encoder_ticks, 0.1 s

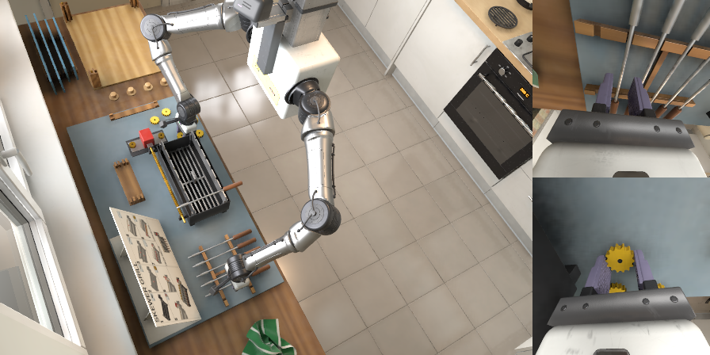R joints 74 29 -126 113 -134 60 -81, 365 -121 854, 14 1 -99, 10 -100 0, 39. L joints 79 68 -120 78 95 -49 10, 449 561 891, 0 0 -100, 0 -100 0, 27. Torso joints 465. Base. Camera 757 857 2454, -34 -35 -87, -87 46 16
2886,2375,616,3338,520,2728,1121,39,2942,2820,681,2935,3126,1487,2156,27,465,0,0,2048

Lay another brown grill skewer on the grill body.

2883,2374,615,3333,518,2723,1118,56,2942,2821,681,2936,3125,1486,2157,27,465,0,0,2048
